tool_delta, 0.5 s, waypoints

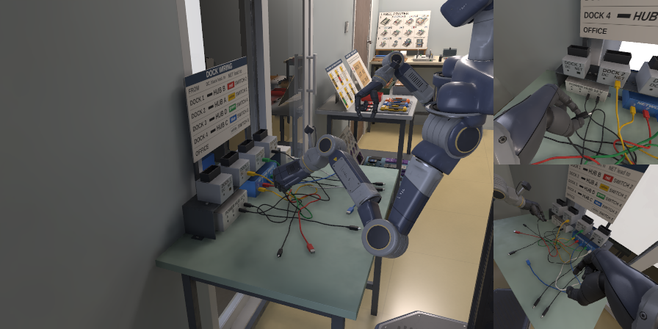R 436 440 1498, -1 93 -38, -100 0 1, 15, tips 15 26 124, 16 68 125, 7 44 74, -10 41 66, -21 39 60. L 82 571 1194, -14 82 56, 97 0 24, 0, tips 16 -35 124, 17 -55 126, 6 -45 62, -10 -42 56, -22 -41 51. Base. Camera 714, -2 38 92, 100 6 0

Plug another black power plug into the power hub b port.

R500500500500500501501t500500500i500501501m500500500r500500500l500500499 L483442549535500451501t502487495i502513495r499499500l500500500 B500500500
